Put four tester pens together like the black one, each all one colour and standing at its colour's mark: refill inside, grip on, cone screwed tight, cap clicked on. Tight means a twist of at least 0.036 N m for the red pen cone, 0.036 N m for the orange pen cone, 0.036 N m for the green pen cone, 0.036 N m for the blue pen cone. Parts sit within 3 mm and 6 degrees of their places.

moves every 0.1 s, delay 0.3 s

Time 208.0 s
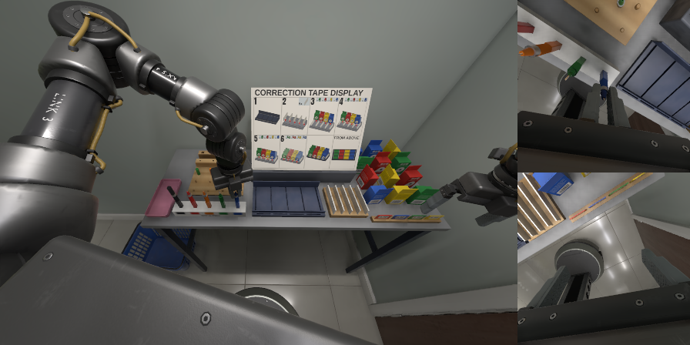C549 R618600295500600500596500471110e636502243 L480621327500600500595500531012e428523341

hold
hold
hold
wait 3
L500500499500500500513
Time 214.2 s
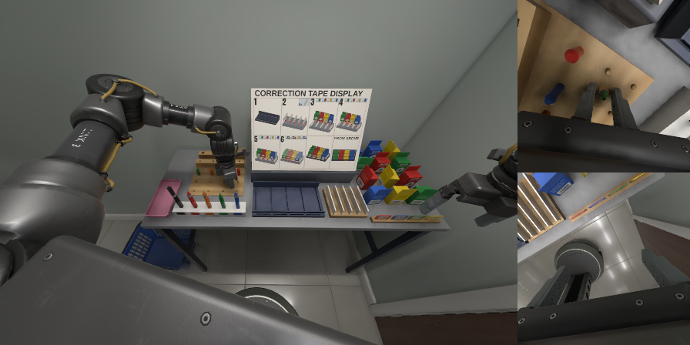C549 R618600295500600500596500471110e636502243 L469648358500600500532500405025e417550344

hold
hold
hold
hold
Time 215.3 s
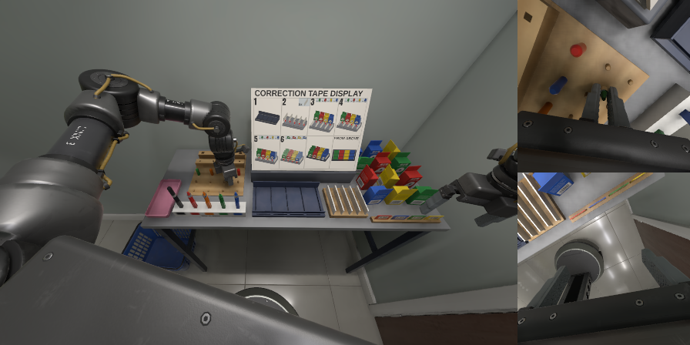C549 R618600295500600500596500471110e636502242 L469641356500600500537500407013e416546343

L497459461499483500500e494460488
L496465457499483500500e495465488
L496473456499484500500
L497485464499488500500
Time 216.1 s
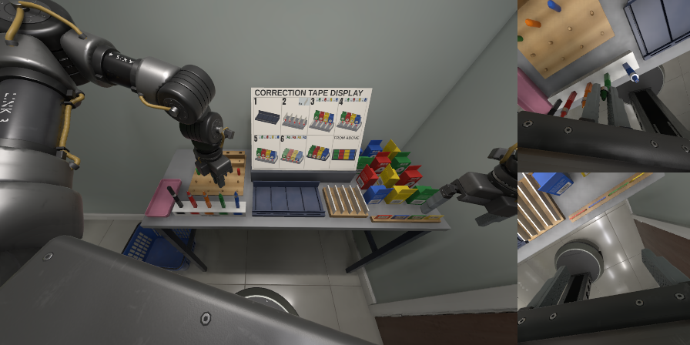C549 R618600295500600500596500471110e636502243 L467612331501600501573500431013e410520337

hold
hold
hold
hold
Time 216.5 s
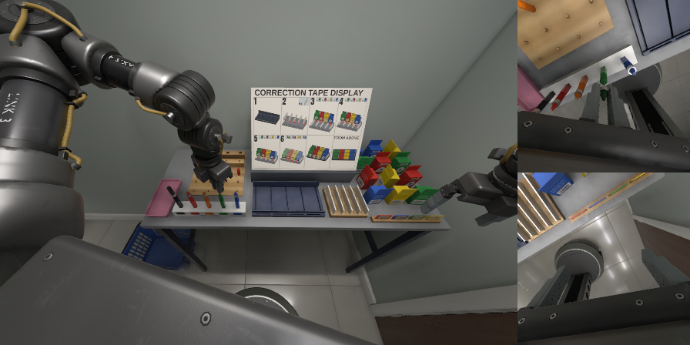C549 R618600295500600500596500471110e636502242 L467613327500600500576500435013e411520337

L500504500
L500509500
L500514500
L500516500
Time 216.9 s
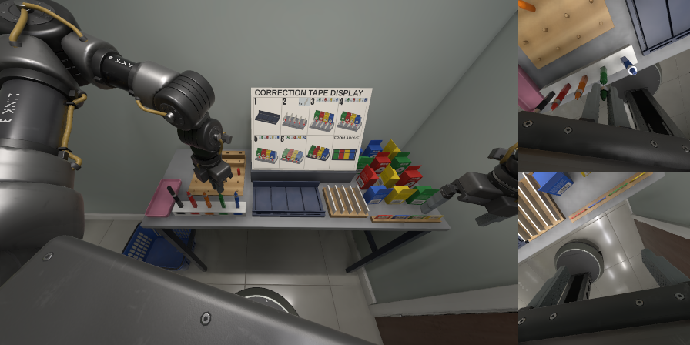C549 R618600295500600500596500471110e636502243 L467613327500600500576500435013e411520337

L500513500
L500509500
L500506500
L500505499
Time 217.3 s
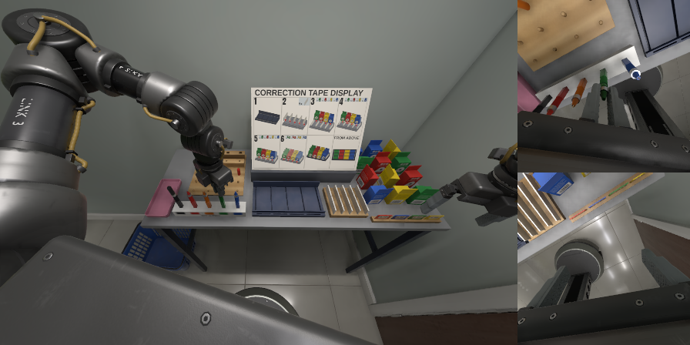C549 R618600295500600500596500471110e636502243 L467619327500600500576500435013e412524339

L500503499
hold
hold
hold
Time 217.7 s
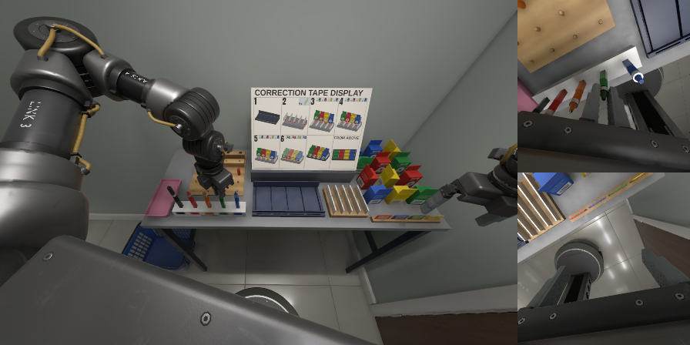C549 R618600295500600500596500471110e636502243 L467621327500600500576500435013e413527340

L500501500500523500500
L500501500500545500500e501499500
L500501500500558500500
L500501500500559500500
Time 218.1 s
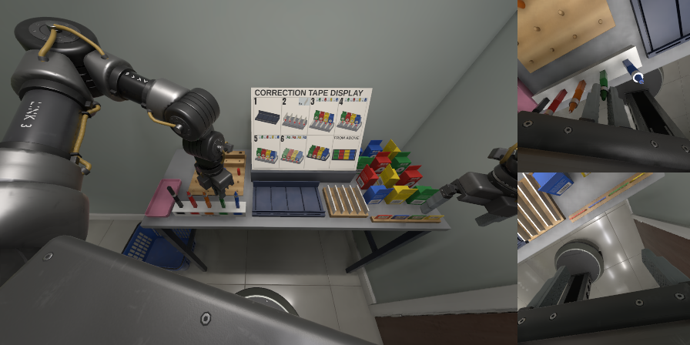C549 R618600295500600500596500471110e636502243 L467621327500600500575500434013e413527340

L500501500500560500500
L500501500500560500500e501499500
L500501500500560500500
L500501500500560500500
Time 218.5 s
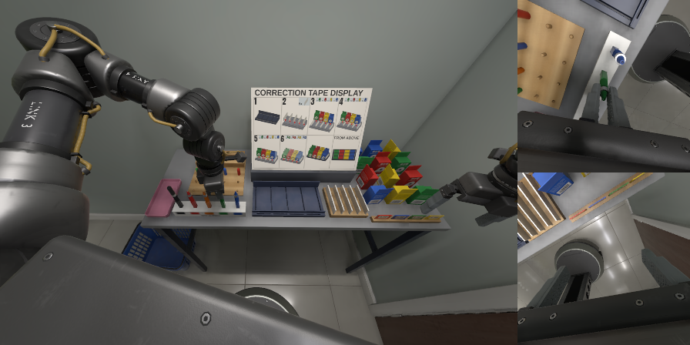C549 R618600295500600500596500471110e636502243 L467621327500600500507500400013e413527340

L500501500500560500500
L499501500500560499500e499501499
L499501500500559499500
L500501500500559500500
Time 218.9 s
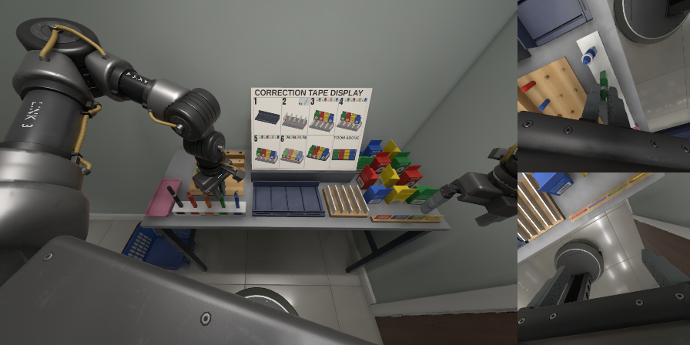C549 R618600295500600500596500471110e636502243 L467621327500600500431500427013e413527340

L500501500500560500500
L500501500500560500500e500500500
L499501500500560500500
L499501499500560500500
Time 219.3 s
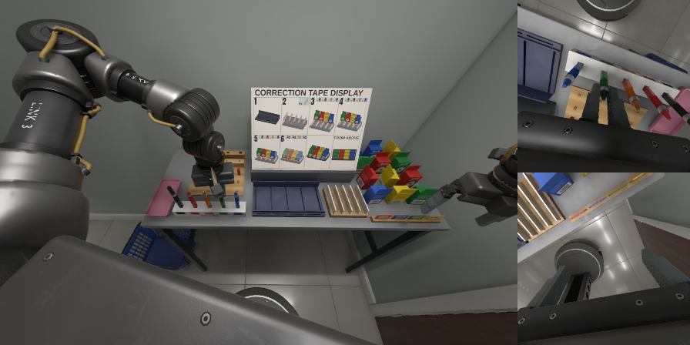C549 R618600295500600500596500471110e636502243 L467621327500600500400500500013e413527340

L500501500500560500500
L500501500500559500500e501499500
L500501500500559500500
L499501500500559500500
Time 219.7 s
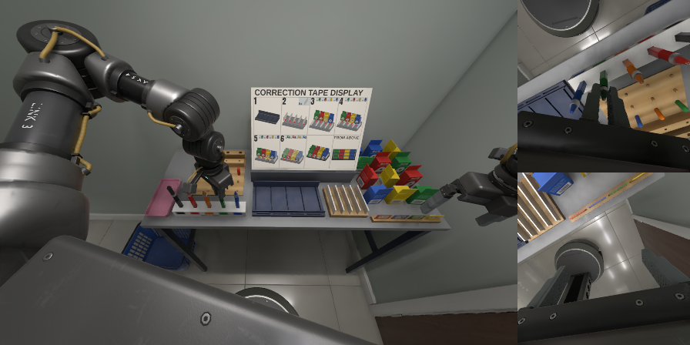C549 R618600295500600500596500471110e636502243 L466621327500600500433500574013e412528340

L499501500500559500500
L499501500499560500500e499501500
L500501500500560500500
L500501500500559500500
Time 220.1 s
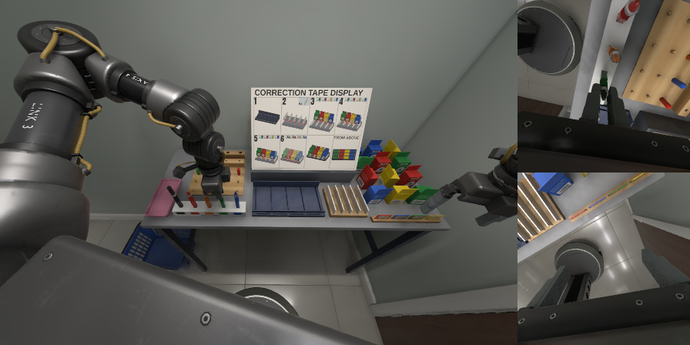C549 R618600295500600500596500471110e636502243 L466621327500600501507499600013e412528340

L500501500500559500500
L500501500500560500500e500500500
L500501500500560500500
L500501500500555500510
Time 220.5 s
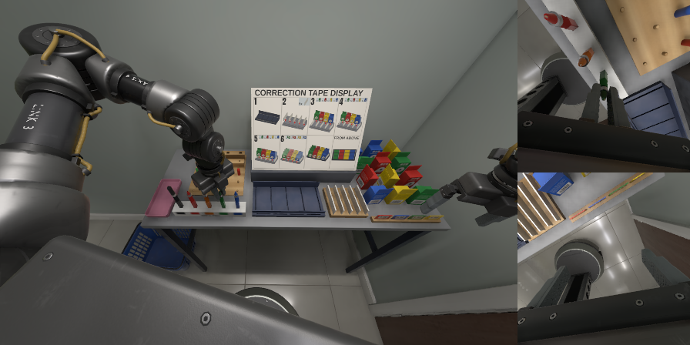C549 R618600295500600500596500471110e636502243 L466621327500600501578499563013e412529340

L500501500500536500508
L500501500500516500500
hold
hold
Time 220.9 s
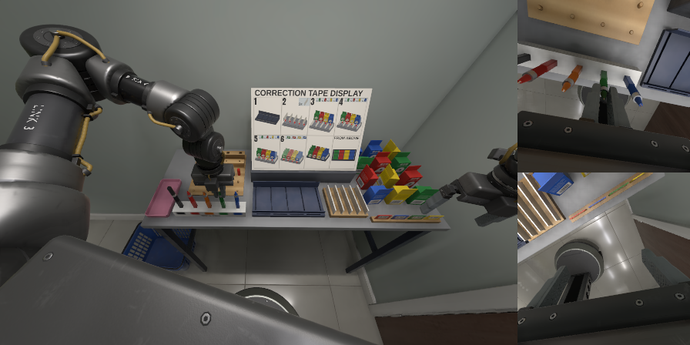C549 R618600295500600500596500471110e636502243 L467622327500600500599500490014e412529340

hold
L500499500500477500500
L499500500500454500500e501497499
L499500500500440500500
L500500500500440500500
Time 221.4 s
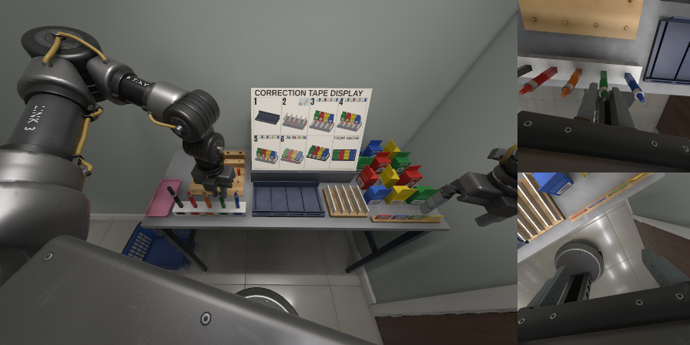C549 R618600295500600500596500471110e636502243 L467622327500600500599500483021e412530340

L500499500499440500500e502498499
L500500500500440500500
L500500500500440500500
L500500499500440500500
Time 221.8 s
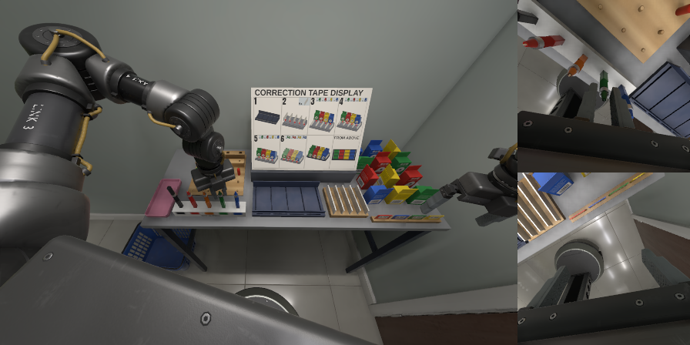C549 R618600295500600500596500471110e636502243 L466621327500600500586500551021e412529340

L500499500500440500500e499498500
L500500500500440500500
L500500500500440500500
L500500499500440500500e499498500
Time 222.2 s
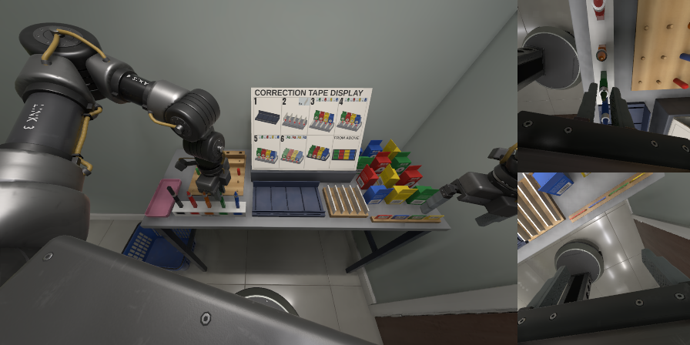C549 R618600295500600500596500471110e636502243 L466621327500600500520500598021e412529340

L500499500500440500500
L500499500500440500500
L500500500500439500500e502499499
L500500500500439500500
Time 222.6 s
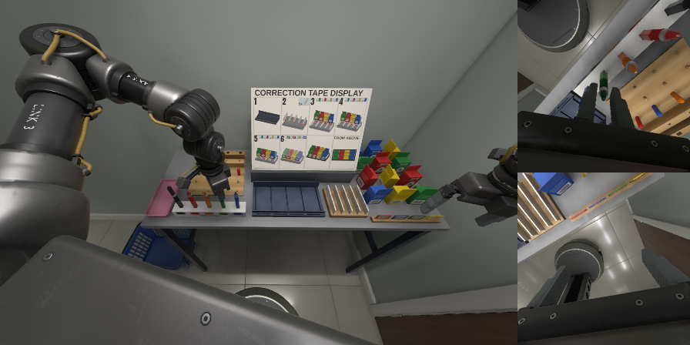C549 R618600295500600500596500471110e636502243 L466622327500600500442500581021e412528340

L500500500500440500500
L500499500500440500500
L500500500500440500500e502497500
L500500500500439500500
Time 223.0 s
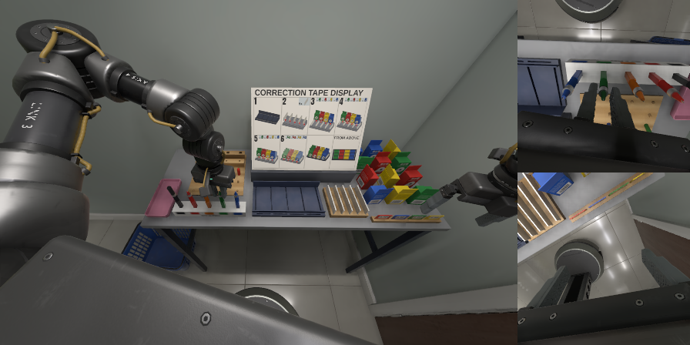C549 R618600295500600500596500471110e636502243 L467621327500600500401500512021e412527340

L500500500500440500500
L500500499500440500500
L500500500500440500500e500498500
L500500500499440500500
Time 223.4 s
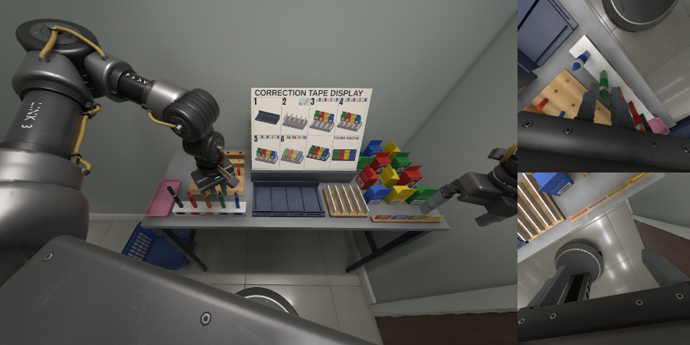C549 R618600295500600500596500471110e636502243 L467621327500600500424500435021e413527340

L500499500499439500500
L500499500500440500500e501498499
L500500500500439500500
L500500500500444500500
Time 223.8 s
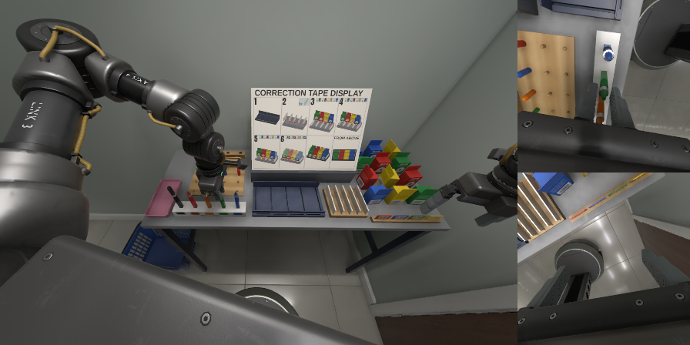C549 R618600295500600500596500471110e636502243 L467622327500600500497500400021e413527340

L500500499500463500500
L499500500500484500500
hold
L500500500500500500479
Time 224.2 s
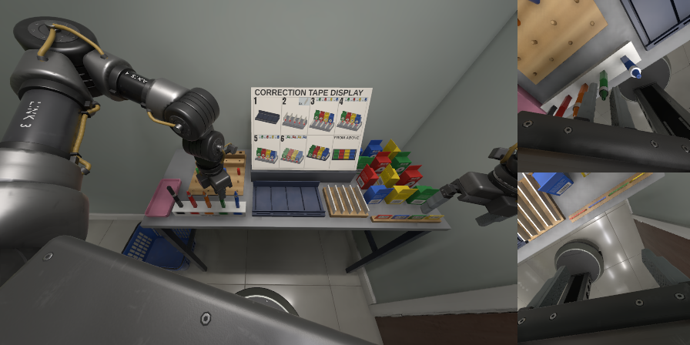C549 R618599295500600500596500471110e636502243 L467621327500600500570500429021e413527339

hold
hold
hold
hold
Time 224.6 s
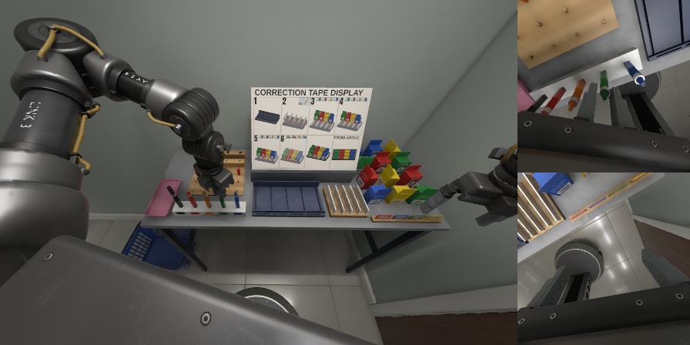C549 R618599295500600500596500471110e636502242 L466621327500600500580500440021e413527339

hold
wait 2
L500500500500523500500e500497500
L500500500500546500500
L500500500500559500500
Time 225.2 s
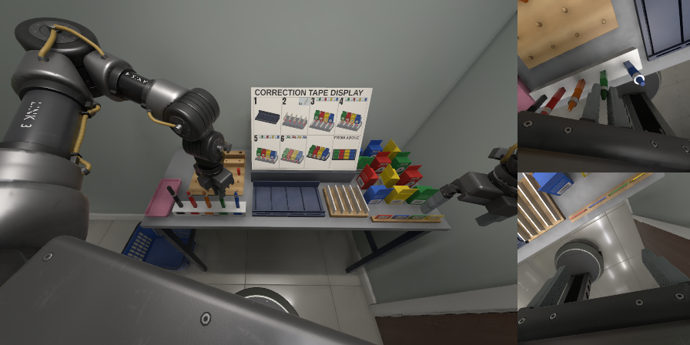C549 R618599295500600500596500471110e636502242 L467621327500600500580500440012e413527340

L500500499500560500500
L500500499500561500500e499500500
L500500500500560500500
L500500500500560500500
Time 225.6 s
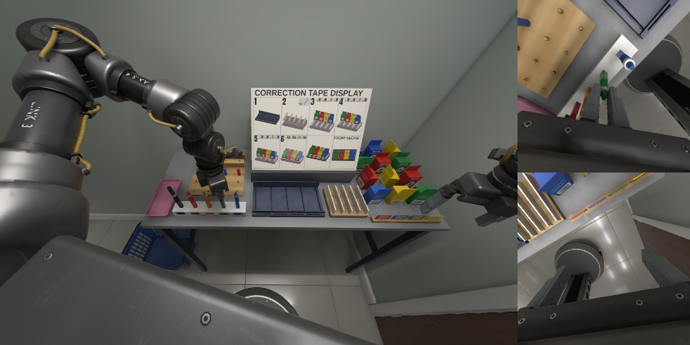C549 R618600295500600500596500471110e636502243 L466621327500600500531500405012e413527340

L500500500500560500500e500500500
L500500500500560500500
L500500500500560500500
L500500499500560500500e499501500
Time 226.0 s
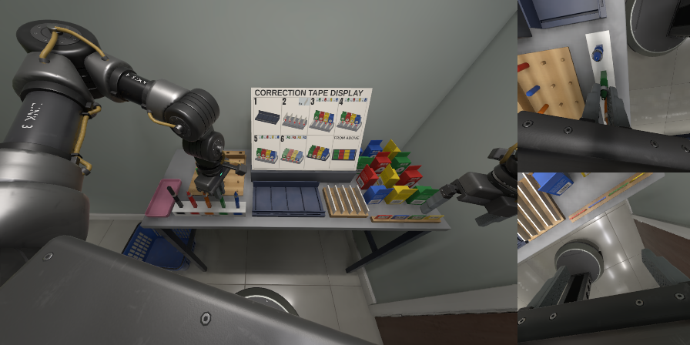C549 R618600295500600500596500471110e636502243 L466621327500600500451500413012e412528340

L500500499500560500500
L500500500500560500500
L500500500500560500500e500499500
L500500500500560500500
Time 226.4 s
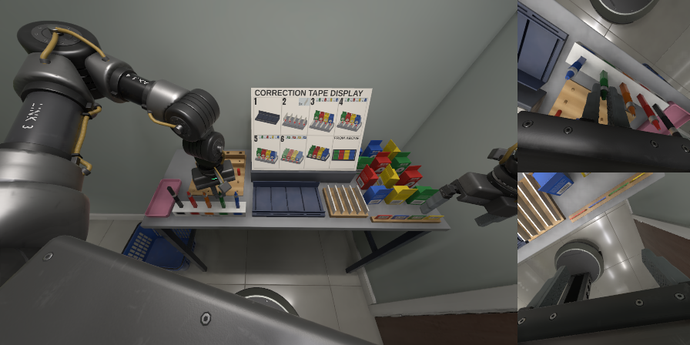C549 R618600295500600500596500471110e636502243 L467621327500600500403500477012e412528340

L500500500500560500500
L500500500500560500500
L500500500500560500500e499499500
L499500500500560500500
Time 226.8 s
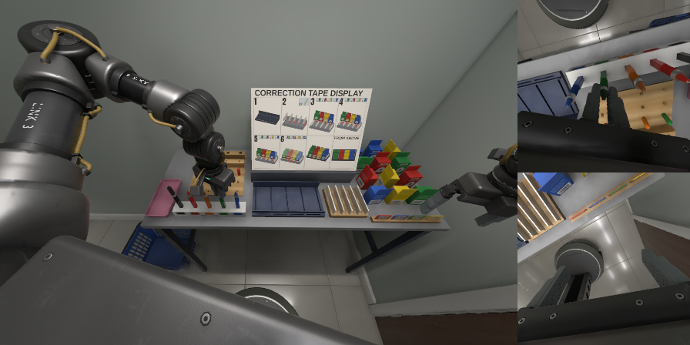C549 R618600295500600500596500471110e636502243 L467622327500600500417500556012e413528340

L500500500500561500500
L500500500500561500500
L500500500500560500500e500499500
L500500500500560500500
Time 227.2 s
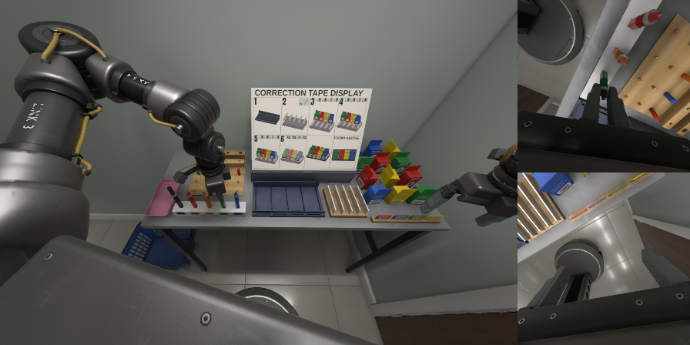C549 R618600295500600500596500471110e636502243 L467621327500600500485500599012e413528340

L500500500500560500500
L500500500500560500500e499500500
L500500500500560500500
L500500500500560500500
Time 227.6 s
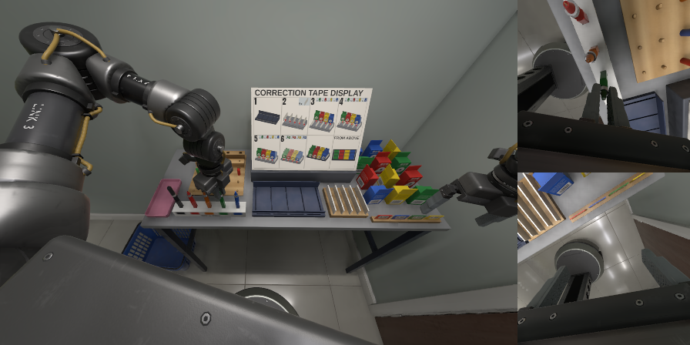C549 R618600295500600500596500471110e636502243 L467621327500600500563500578012e413528340

L500500500500557500510
L500500500500538500509e499499500
L500500500500516500500
L500500499500503500500
